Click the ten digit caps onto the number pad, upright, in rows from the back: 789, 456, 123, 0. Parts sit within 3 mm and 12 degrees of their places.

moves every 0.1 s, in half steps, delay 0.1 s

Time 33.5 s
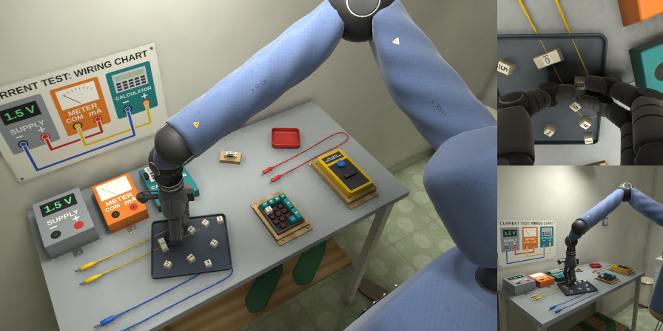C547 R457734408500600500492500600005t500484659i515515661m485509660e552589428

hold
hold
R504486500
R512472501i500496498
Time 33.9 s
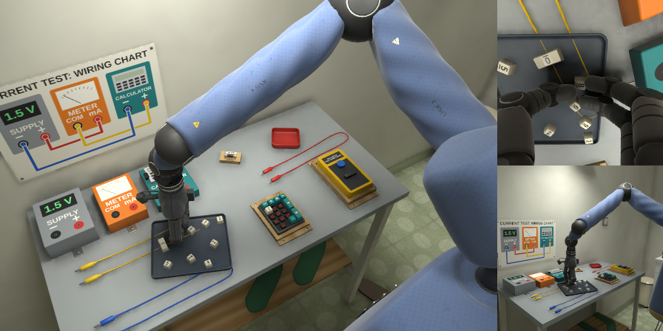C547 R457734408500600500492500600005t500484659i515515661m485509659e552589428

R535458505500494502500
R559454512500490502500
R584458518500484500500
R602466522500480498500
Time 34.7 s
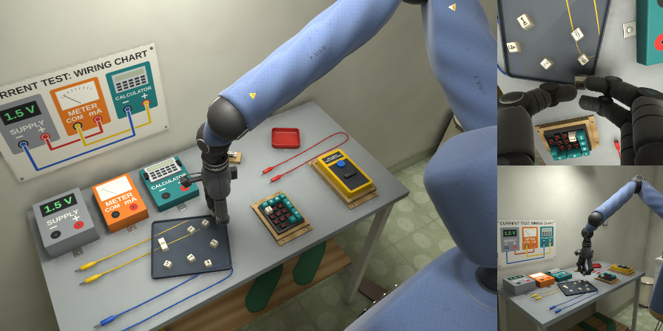C547 R486722415499600501474499597005t500484659i515515661m485509659e579573434

R612500526500480498500e588478526
R610504524500480498500e584484524
R596506521500484498500e574490521
R577508516500488498500e557494516
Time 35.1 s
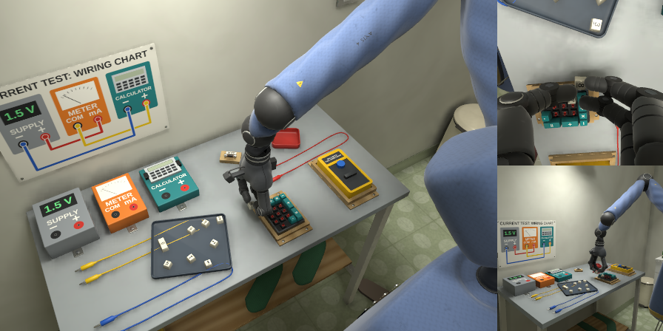C547 R510722421499600500460499592005t500484659i515515661m485509659e598568439

R551510510500492498500
R531510506
R512506501500498498500
R504500498
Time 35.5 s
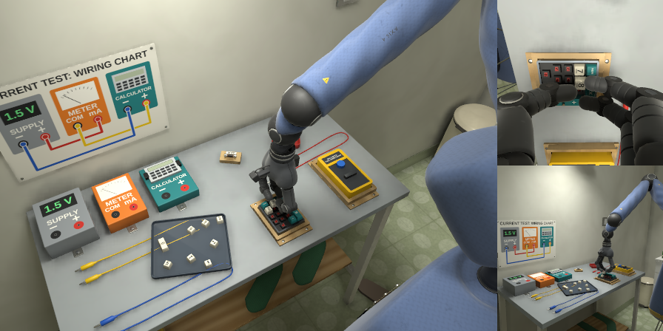C547 R522725424499600500454500589005t500484659i515515661m485509659e607567442

hold
hold
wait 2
R498498496
R496498496
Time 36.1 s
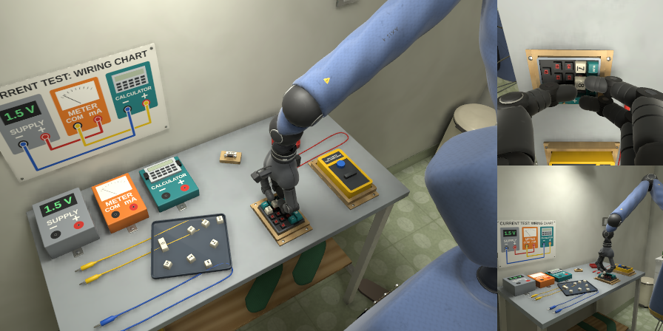C547 R523725424500600500454500589005t500484659i515515661m485509659e607567442

hold
hold
hold
R500506498500498500500
R500514498
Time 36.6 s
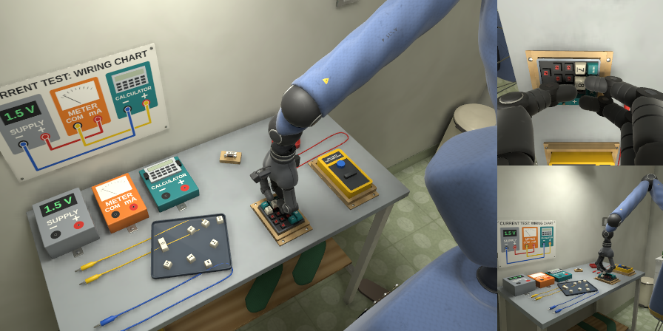C547 R522725424500600500454500589005t500484659i515515661m485509659e607567442

R500514498500498500500
R500510498i500497499
Rt500501500i500499500
Rt500499500i500501500m500501500
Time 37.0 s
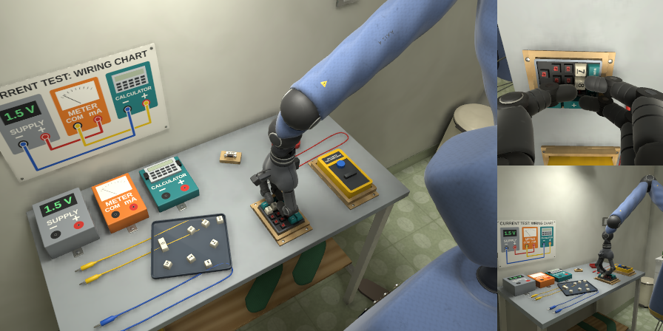C547 R522728424500600500453500588005t500484659i515515661m485509659e605569443

Rt500497500i500502500m500503500
Rt500496500i500504500m500504500
Ri500503500m500507501
Rt500499500i500501499
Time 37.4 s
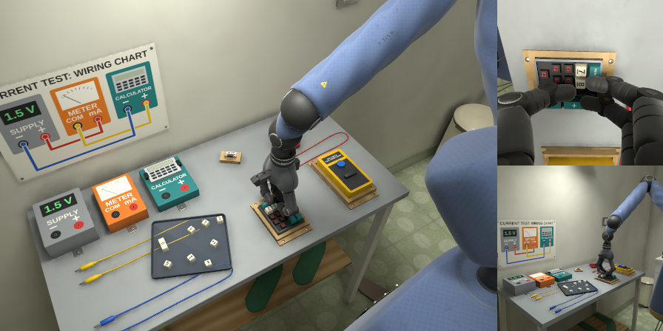C547 R522728424500600500453500588009t500482659i515517661m485511659e605569443

hold
hold
Rm500501500
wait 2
R494494500504500500500
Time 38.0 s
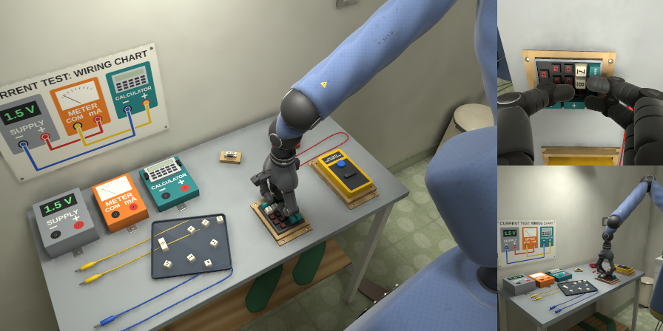C547 R522728424500600500453500588014t500481659i515518660m485517660e605569443

R488492505508500503500
R481492509513500507500
R479496514515500507500
R485502509510500505500
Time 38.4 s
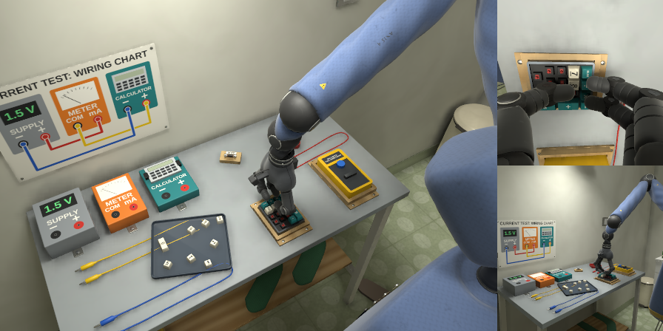C547 R520727426497600506453493588014t500481659i515518660m485517660e604567441

R492510503
R498514500
R500514500e488508503
R500512500e490506501
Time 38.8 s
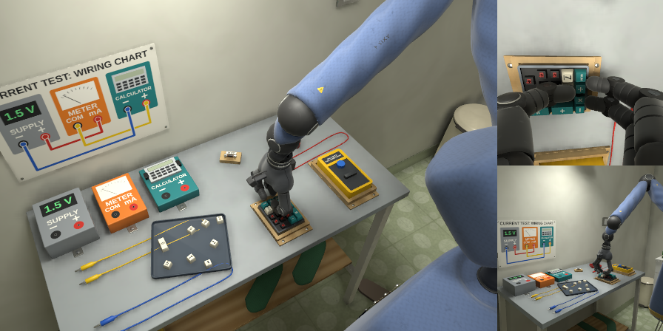C547 R518728427495599509453490588013t500482657i515518660m485517660e602568441

Re492506503
Rt500498504
hold
hold
R496502500498502498500t500497505
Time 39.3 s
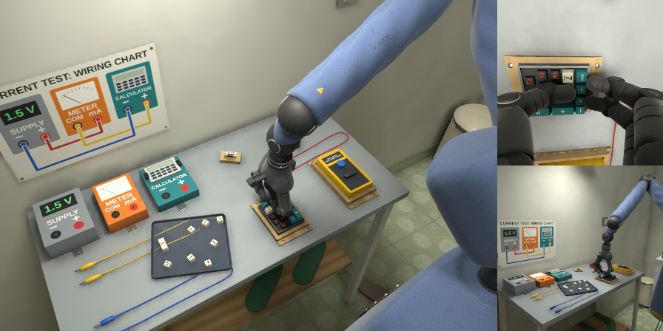C547 R518728427495600509453490588013t500482656i515518660m485517660e601567440

R492494499496508496500
R479484494494524496500t500497505
R467476488492546497500
R455472483490572499500t500501500
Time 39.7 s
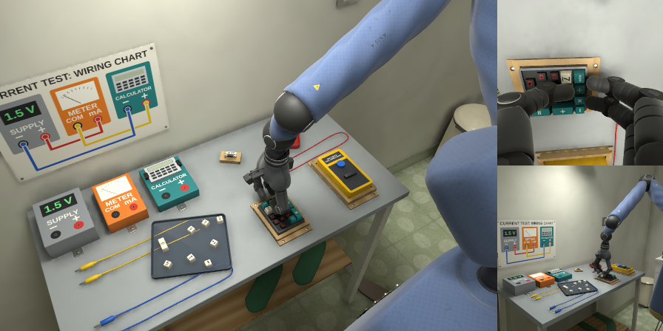C547 R517727427498600505459494591015t500480661i515518660m485517660e601568441

R444474480492590499500t500502497e477526516
R440482478494596500500e465528513
R438488477498598500500e461530511
R440492476500598500500e457534513
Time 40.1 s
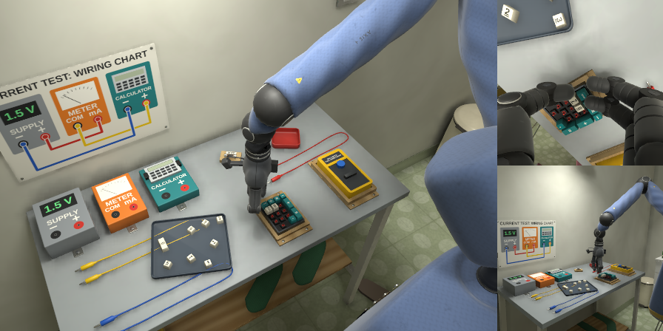C547 R506722423500600500517500598014t500481659i515518660m485517660e596572443

R440494476500596500500e455536511
R438496477500598500500e453538512
R438502477500600500500e451544512
R438506477500602502500e449548512
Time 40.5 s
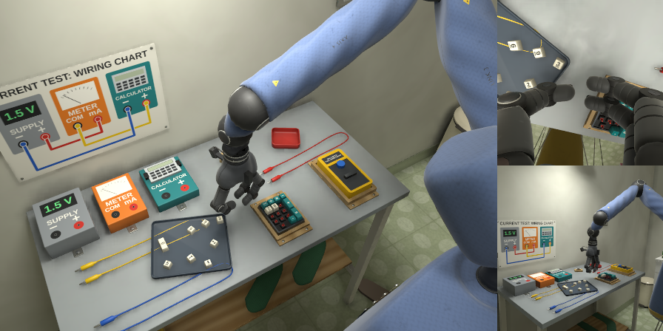C547 R493721419500600500577500563014t500481659i515518660m485517660e586579445

R438510477500602502500e447550510
R438516477500600500500e445554510
R442522478500596500500e442558508
R452528481500582500500
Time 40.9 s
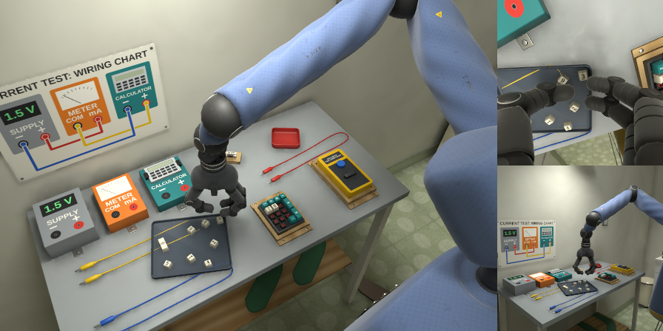C547 R481724414500600500600500495014t500481659i515518660m485517660e575589447

R467532486502564502500
R481526491502542502500
R492518495500522502500
R498508498500510500500
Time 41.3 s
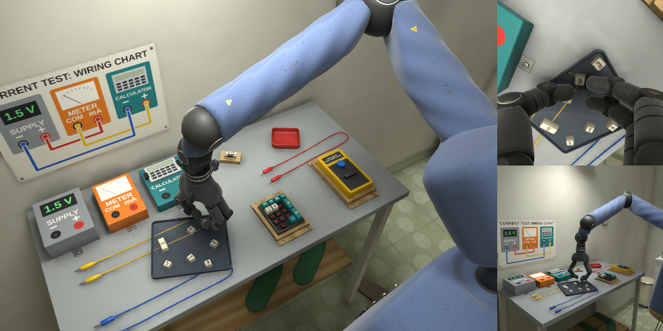C547 R473730411500600500586500449014t500481659i515518660m485517660e567599449

hold
hold
hold
hold
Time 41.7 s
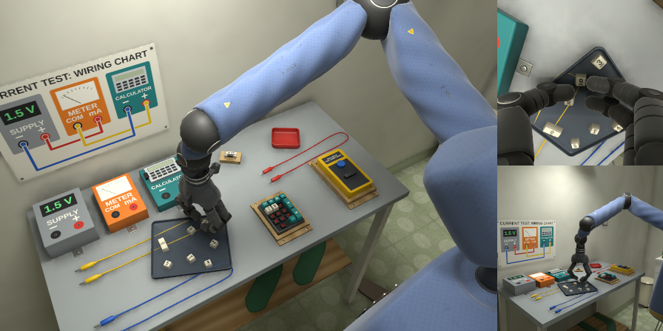C547 R473731411500600500584500445014t500481659i515518660m485517660e567600449

hold
R502498498
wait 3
R500508498
R502516498
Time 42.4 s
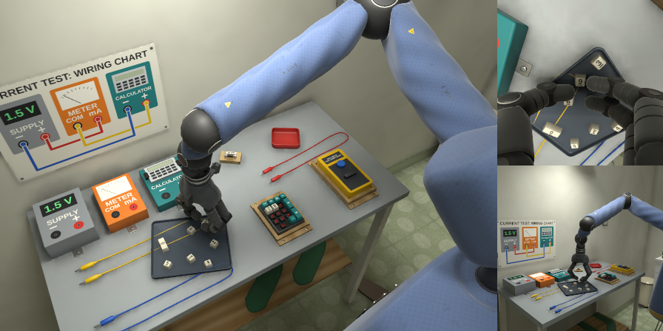C547 R473731411500600500584500445014t500481659i515518660m485517660e567600449

R502516498
R500510498
hold
hold
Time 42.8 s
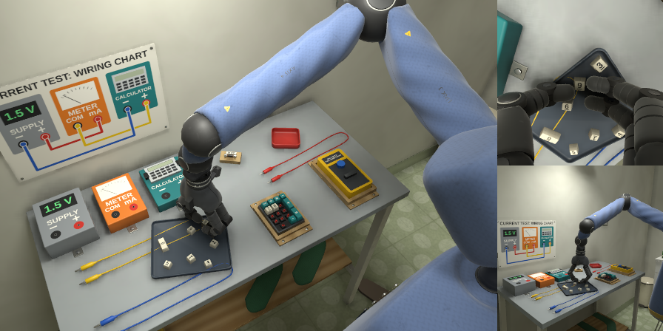C547 R473735411500600500584500446014t500481659i515518660m485517660e566602450

R500498498t500504500i500496500m500496500
Rt500505500i500495500m500495500
Ri500495500m500495500
Rt500501500i500498500m500495500
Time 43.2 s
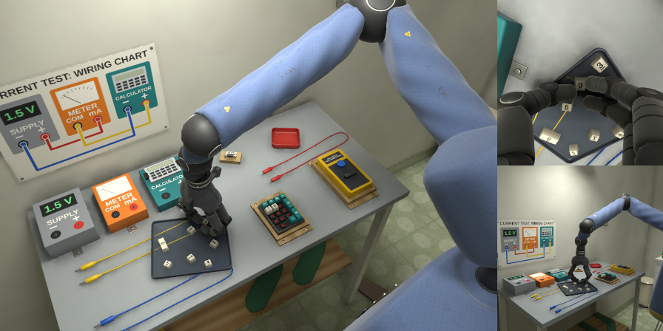C547 R473735411500600500584500446008t500484659i515515660m485514660e566603450

Rt500499499i500500499m500495500
Rm500495500
Rt500502499i500498499m500500499
Rt500503499i500497499m500500499
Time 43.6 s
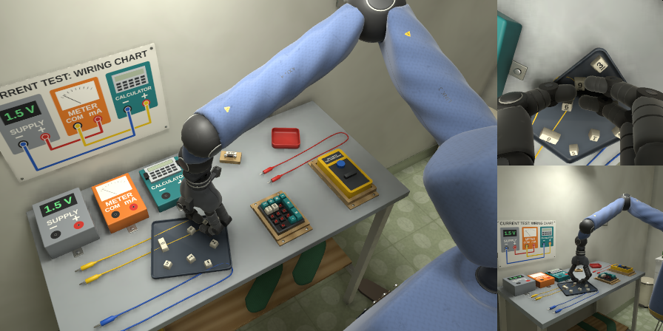C547 R473735411500600500584500446005t500484659i515515660m485508660e566603450

hold
hold
Ri500496499
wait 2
R502486498500498500500
R508472499500494500500
R531458506500482502500e538464501
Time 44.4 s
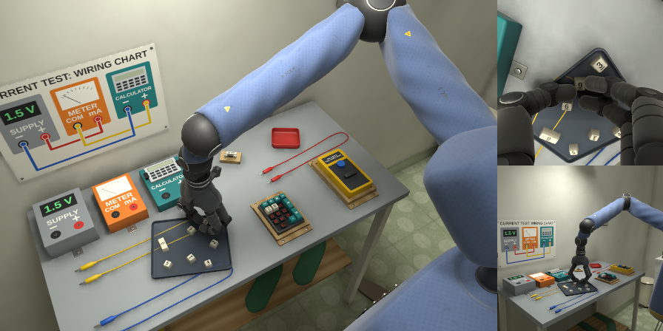C547 R473734411500600500584500446005t500484659i515515661m485509659e566602450

R557452512500468500500
R584454518500452500500
R600464521500438500500
R610478524500432500500
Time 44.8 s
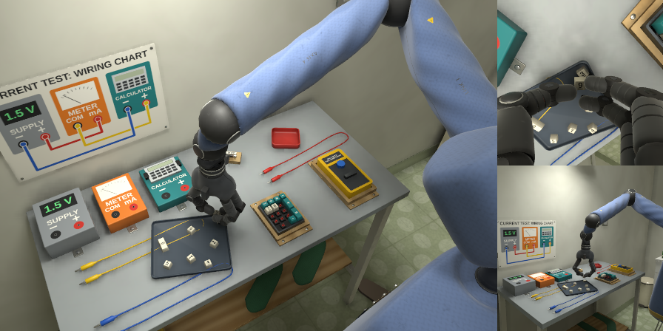C547 R484725414500600500594501465005t500484659i515515661m485509659e578593451

R612486524500430498500e598462517
R614496526500432498500e597466515
R610500524500436498500
R596506521500446498500
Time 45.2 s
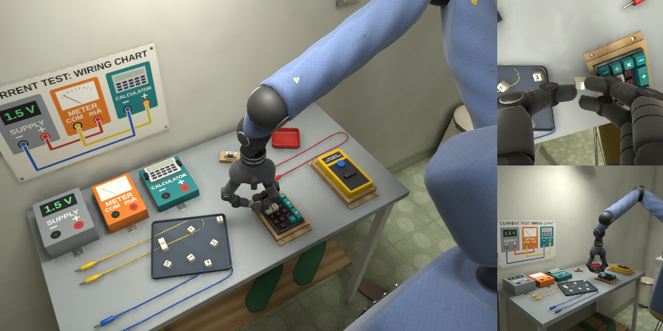C547 R507722419499600500599501515005t500484659i515515661m485509659e600584455

R577508516500458498500
R551510512502474498500
R531510506502486498500
R512506501
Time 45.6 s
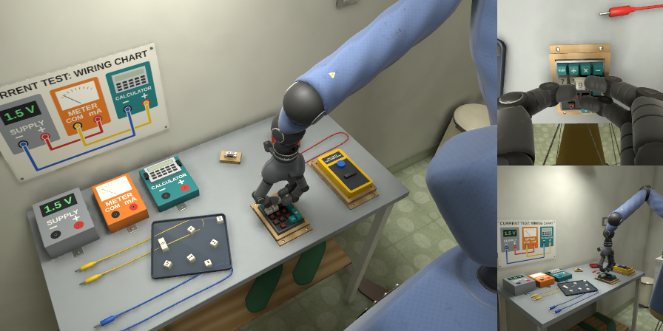C547 R524724424499600500590501544005t500484659i515515661m485509659e614583458

hold
R500498498
hold
hold
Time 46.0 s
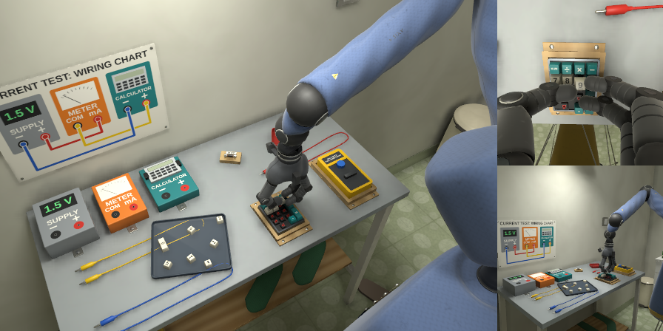C547 R526725424500600500589500547005t500484659i515515661m485509659e615583458

R498504498
R498512498
R498514498e492508503
R498510496i500497498
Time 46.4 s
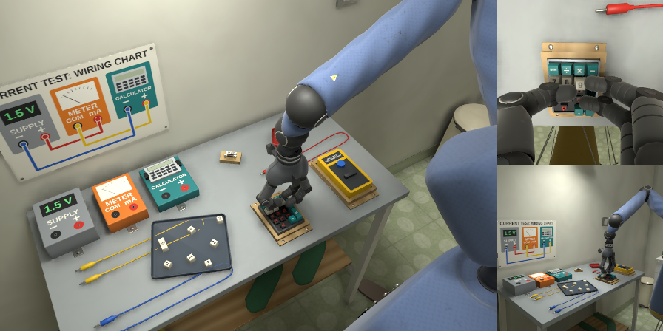C547 R526727424500600500589500546005t500484659i515515661m485509659e614584459

R500504496t500501500i500499500
Rt500499500i500501500m500501500
Rt500497500i500502500m500503500
Rt500496500i500504500m500504500
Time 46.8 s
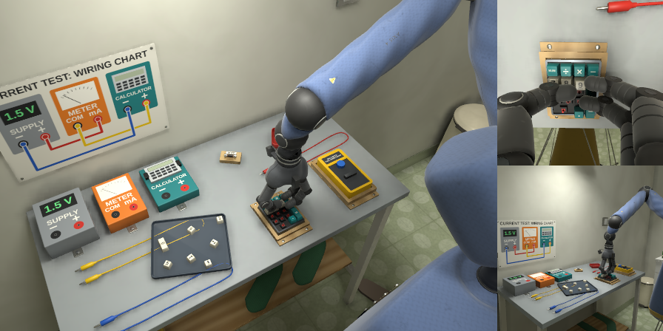C547 R526728424500600500589500546006t500484659i515515661m485509659e614584459

Rm500507500
Rt500499500i500502500
Ri500500499
hold
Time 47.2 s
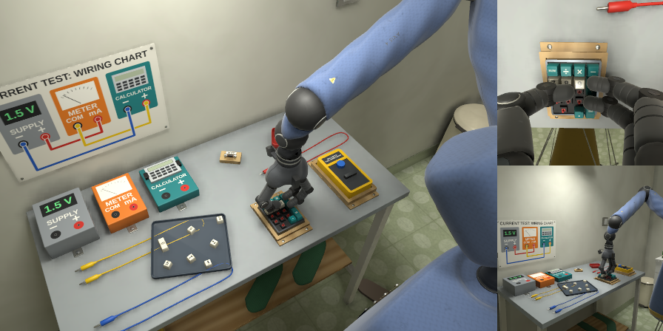C547 R526728424500600500589500546014t500480659i515518661m485516659e614584459

Rm500501501
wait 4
R498498498
hold
R498498496
hold
hold
R502494502502500496500
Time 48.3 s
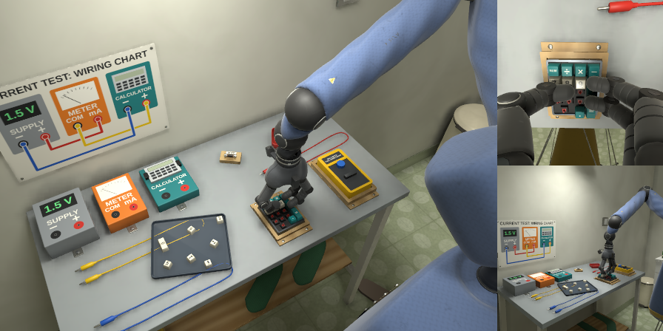C547 R526728424500600500589500546014t500481659i515518660m485517660e613584458

R507490508503500492500
R513492513505500488500
R515496517507500485500
R511504513505500490500
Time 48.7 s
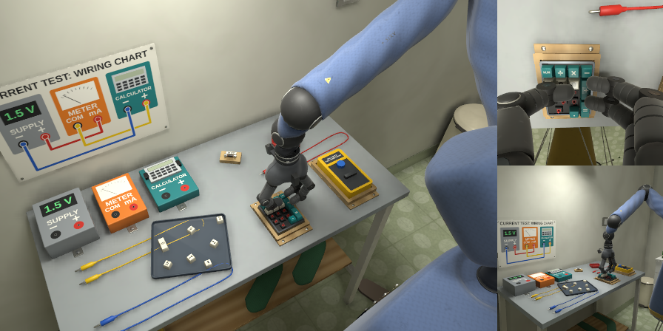C547 R528727426506600503588494546014t500481659i515518660m485517660e611582457

R504510504
R502512500
R502514498
hold
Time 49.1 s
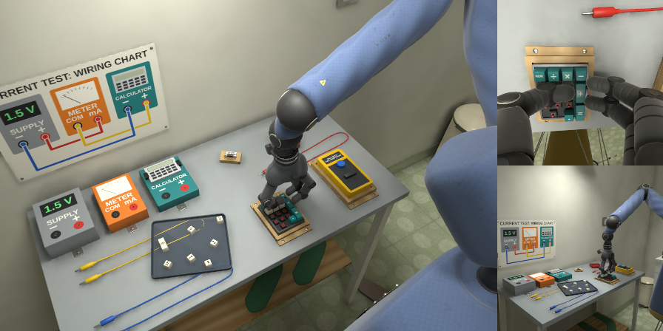C547 R529728427509600504588490546014t500481657i515518660m485517660e608582456

R502510498
Rt500499503
hold
R502508498t500498504
R498498496500502500500
R491488491498506504500t500498505
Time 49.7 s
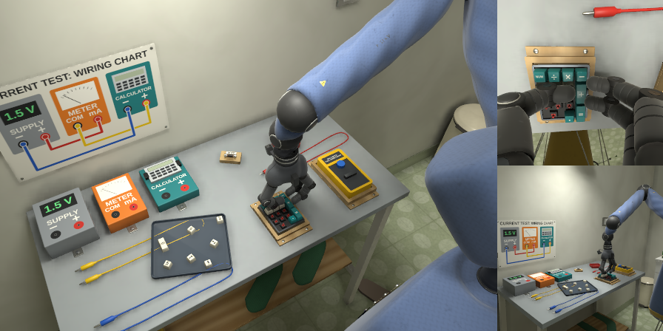C547 R528728427508600504588491546013t500482656i515518660m485517660e608582456

R474478474497518508500t500497504e506500502
R455472457497534508500t500499501e488500497
R436472443497550508500t500501498e468506496
R427478433499564508500e452514498
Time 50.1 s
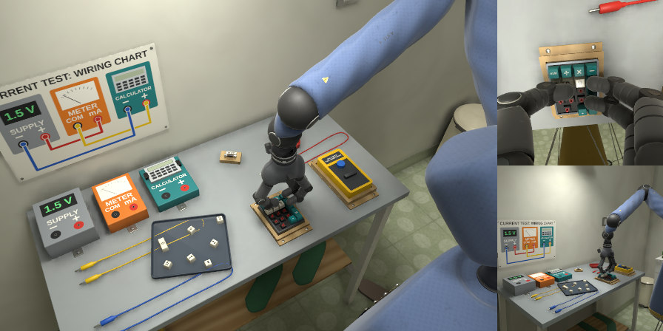C547 R523725423504600501594496534015t500480661i515518660m485517660e609582456

R423484432498570506500e435518493
R421490430498572504500e423520486
R419494430500574502500
R420498428500574500500
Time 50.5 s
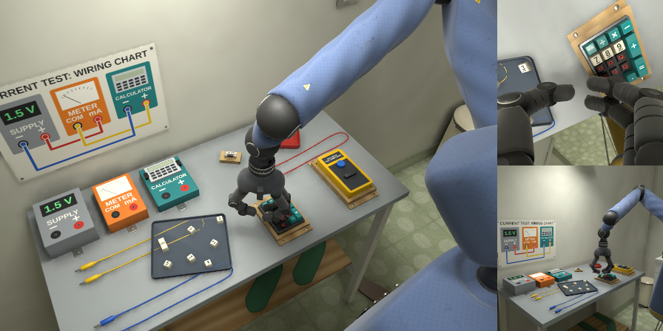C547 R508722409500600500599500487014t500481659i515518660m485517660e595584453

R421502430498572500500
R421506430498572502500e414534476
R423514432500570502500e412536470
R425520431500566500500e412540470
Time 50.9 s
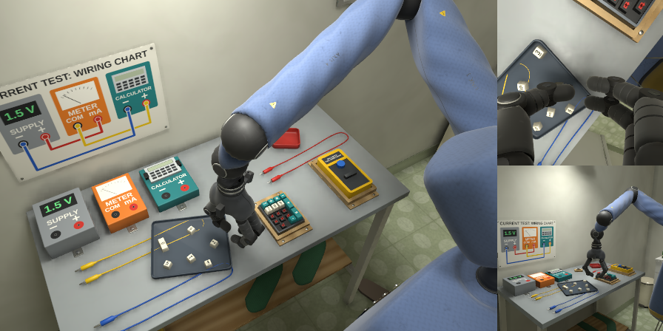C547 R491722395500600500579499438014t500481659i515518660m485517660e576590448

R436528443500556500500
R453532457500544502500
R472528474500528502500
R487522487500514502500
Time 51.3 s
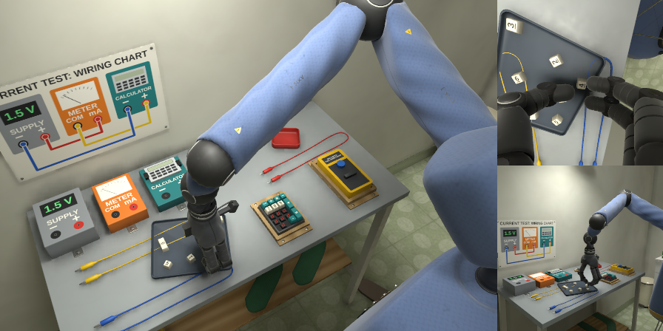C547 R478728383501600500547500412014t500481659i515518660m485517660e560598442

R498512496
hold
hold
R500498498500500500500
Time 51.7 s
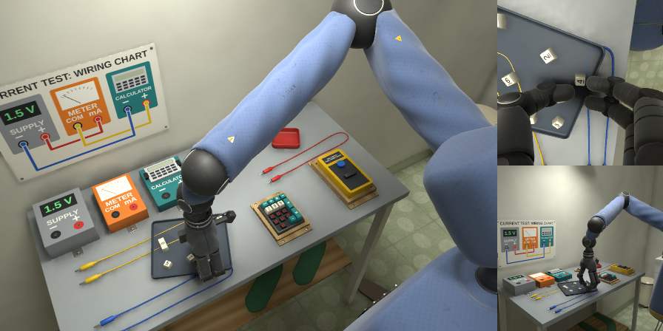C547 R476731382500600500541500409014t500481659i515518660m485517660e557601442

R500500498
R500506498
R502514498
R502514498
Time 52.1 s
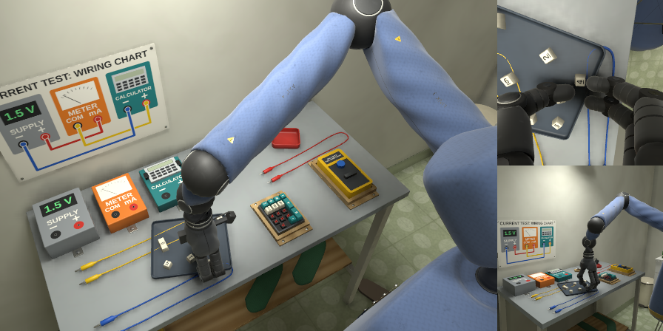C547 R476732382500600500541500409014t500481659i515518660m485517660e557602442

R502510498
R500504498
R500502498
hold
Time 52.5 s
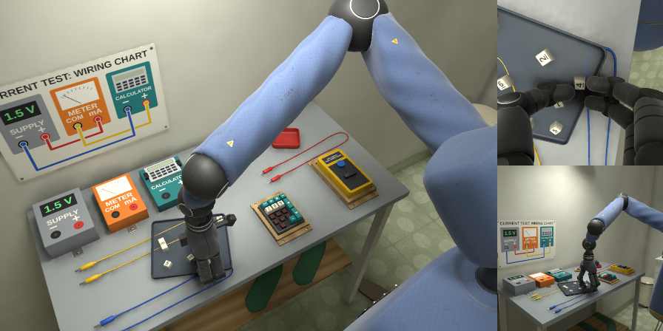C547 R476734381500600500541500409014t500481659i515518660m485517660e556603443

Rt500504500i500496500m500495500
Rt500505500i500495500
Ri500495500m500495500
Rt500501500i500498500m500495500
Rt500499499i500500499m500495499
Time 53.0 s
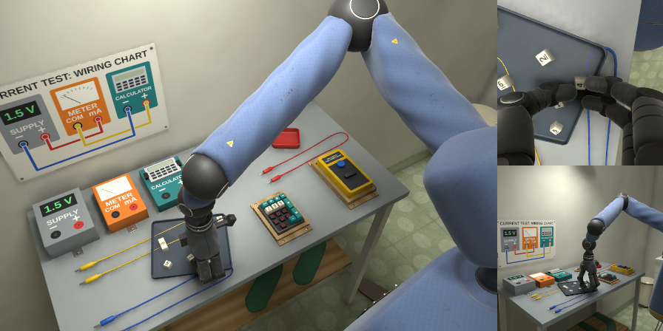C547 R476734381500600500541500409007t500484659i515515661m485513660e556603443

Rt500500499i500499499m500499500
Rt500503498i500497499m500500499
Ri500497499m500500499
hold
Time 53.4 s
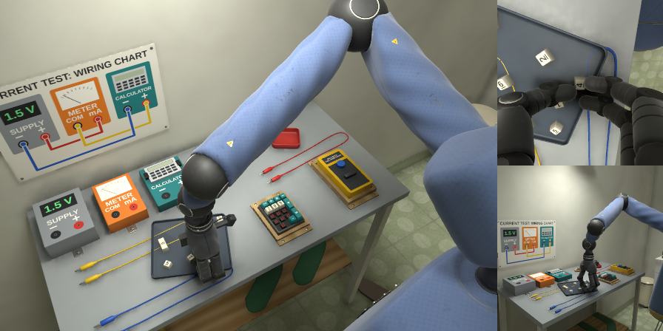C547 R476735382500600500541500409006t500484659i515515660m485510660e556603443

hold
R504486500500498500500
R508472505
R523456518
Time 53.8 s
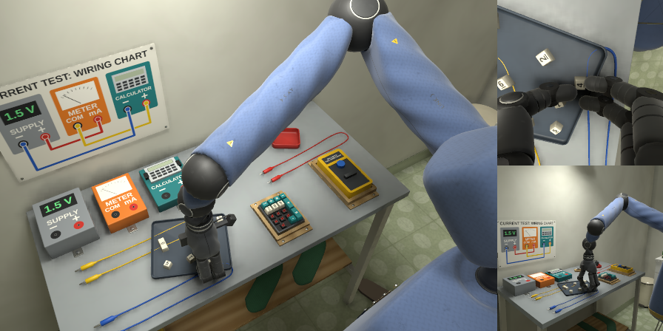C547 R476734382500600500542500409005t500484659i515515661m485509659e556603443

R543450533e560464524
R564454551500498500500e583464536
R581466564e596472545
R589478570500496500500
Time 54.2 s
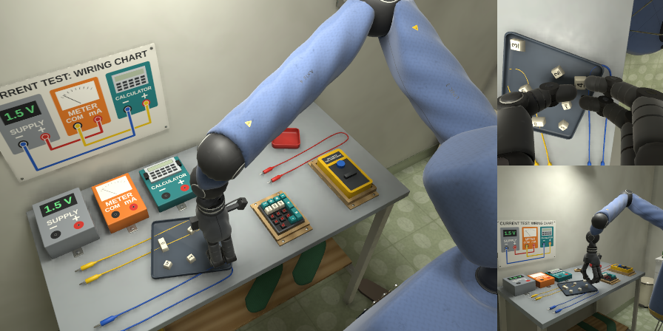C547 R486724390500600500543500410005t500484659i515515661m485509659e573595450

R587486570
R587494570500496498500
R585502570e597498541
R575506561e585500532
